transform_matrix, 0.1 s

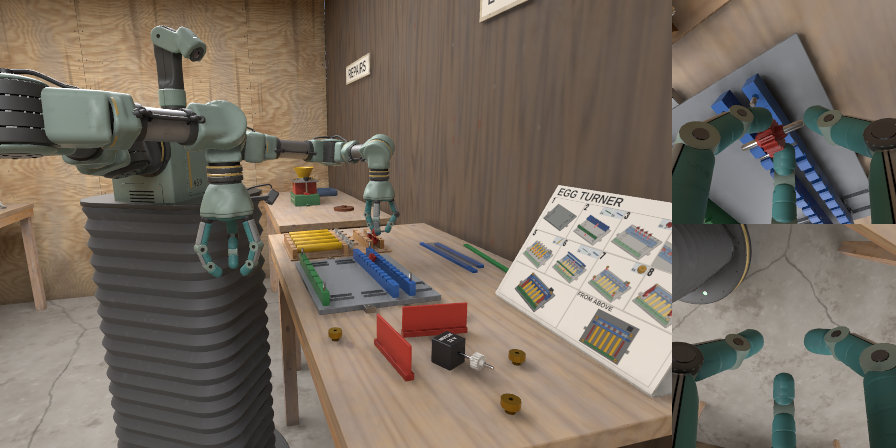R 340 -297 164, 0 -1 -100, 43 -90 1, 37, tips 0 -26 146, 23 13 147, -23 13 147. L 488 304 105, 0 0 -100, 86 51 0, 27, tips 0 26 146, 18 -9 148, -17 -9 147. Base. Camera 728 -919 387, -29 93 -21, 96 29 -2
right matrix: 0.902 0.431 0.001 0.340 0.431 -0.902 -0.005 -0.297 -0.002 0.005 -1.000 0.164; gripper: 0.037; thumb: 0.000 -0.026 0.146; index: 0.023 0.013 0.147; middle: -0.023 0.013 0.147
left matrix: -0.514 0.858 -0.002 0.488 0.858 0.514 -0.002 0.304 -0.001 -0.003 -1.000 0.105; gripper: 0.027; thumb: 0.000 0.026 0.146; index: 0.018 -0.009 0.148; middle: -0.017 -0.009 0.147
base: 0.000 0.000 0.000

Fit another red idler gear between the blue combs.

right matrix: 0.902 0.431 0.001 0.340 0.431 -0.902 -0.005 -0.297 -0.001 0.005 -1.000 0.164; gripper: 0.036; index: 0.022 0.013 0.147
left matrix: -0.507 0.862 -0.003 0.504 0.862 0.507 -0.003 0.235 -0.001 -0.004 -1.000 0.097; gripper: 0.013; thumb: 0.000 0.026 0.147; index: 0.009 -0.007 0.145; middle: -0.008 -0.008 0.143
